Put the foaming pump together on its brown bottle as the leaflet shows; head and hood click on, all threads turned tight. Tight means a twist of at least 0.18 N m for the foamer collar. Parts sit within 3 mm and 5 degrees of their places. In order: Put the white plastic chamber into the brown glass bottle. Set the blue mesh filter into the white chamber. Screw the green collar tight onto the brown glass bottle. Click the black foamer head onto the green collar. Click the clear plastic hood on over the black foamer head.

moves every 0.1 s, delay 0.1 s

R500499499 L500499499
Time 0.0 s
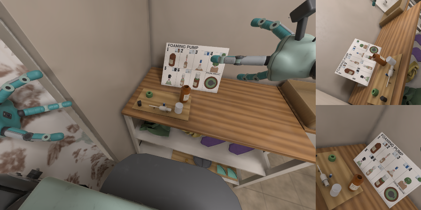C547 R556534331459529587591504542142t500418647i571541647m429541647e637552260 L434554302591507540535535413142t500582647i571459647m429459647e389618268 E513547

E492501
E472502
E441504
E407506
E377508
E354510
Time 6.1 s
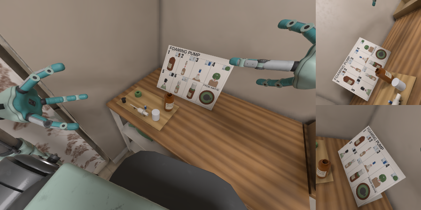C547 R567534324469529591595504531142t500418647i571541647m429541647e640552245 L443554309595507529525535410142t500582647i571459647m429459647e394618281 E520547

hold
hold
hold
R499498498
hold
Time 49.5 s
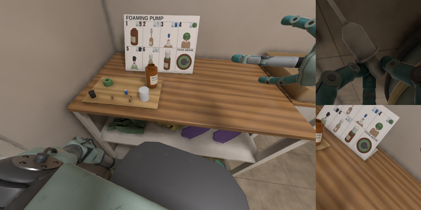C547 R567532324469529591595504531142t500418647i571541647m429541647e639551245 L435746292489598486597514518012t500527650i506497647m492497646e415623299 E520547

R500473499e500475500 L499473499e501474500
R500472499e500475500 L500472499e501474501
R499472499e500475501 L500473499e501475500
R500473499e500475500 L500474500e502475500
R499473499e500475500 L500474500e501475500
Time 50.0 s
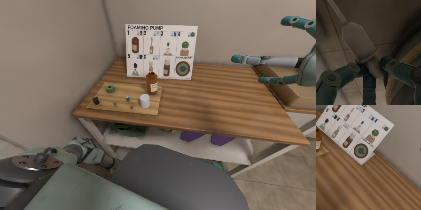C547 R567532324469529591595504531142t500418647i571541647m429541647e639551245 L435746292489598486597514518012t500527650i506497647m492497646e415623299 E520547

R500474499e500476500 L500474500e501475500
R499473499e500476501 L500473500e500475500
R500474499e500476501 L499473500e501475500
R499473499e500475500 L500473499e501474500
R499473499e500475500 L500473499e502475500
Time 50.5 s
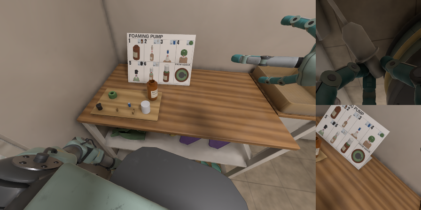C547 R567532324469529591595504531142t500418647i571541647m429541647e639551245 L435746292489598486597514518012t500527650i506497647m492497646e415623299 E520547

R499472498e500474501 L500472499e501474501
R500472498e500475501 L500472499e501474501
R500474499e500476500 L500474500e502475500
R500477499e500478499 L500477500e505477498
R500482499e500482499 L500483500e507482497
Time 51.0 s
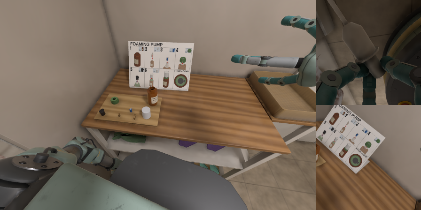C547 R567533324469529591595504531142t500418647i571541647m429541647e639550245 L435746292489598486597514518012t500527650i506497647m492497646e416622299 E520547

R499488499e500488499 L500488499e505488498
hold
R499498499
hold
hold
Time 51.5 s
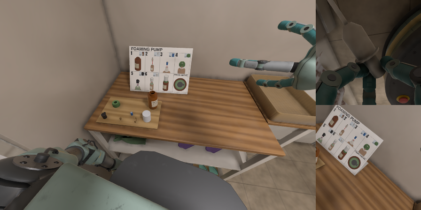C547 R567535324469529591595504531142t500418647i571541647m429541647e640552244 L435748292489598486597514518012t500527650i506497647m492497646e417624298 E520547

hold
hold
B502496506
B505488518
B511477534
B516468549
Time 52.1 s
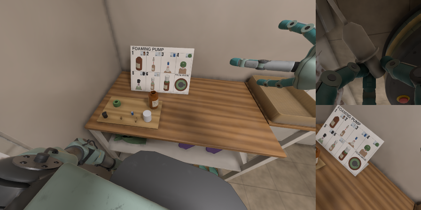C547 R567534324470529591595504531142t500418647i571541647m429541647e643552247 L436748292489598486598513518012t500527650i506497647m492497646e419624298 E520547

B520460561
B523454570
B525451575
B526450577
B525452574
